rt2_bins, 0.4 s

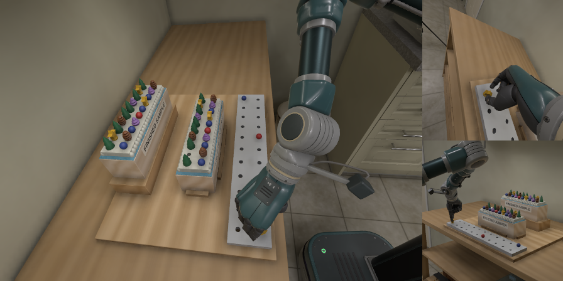R 486 -6 63, 1 0 -100, 75 66 1, 10, tips 15 29 124, 16 65 125, 7 43 74, -10 40 66, -22 39 59. Camera 549 146 518, 7 -66 -75, -100 1 -10

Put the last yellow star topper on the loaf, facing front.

0 128 128 122 128 128 129 244 128 132 128 128 126 129 128 128 128 128 128 128 128 128 128
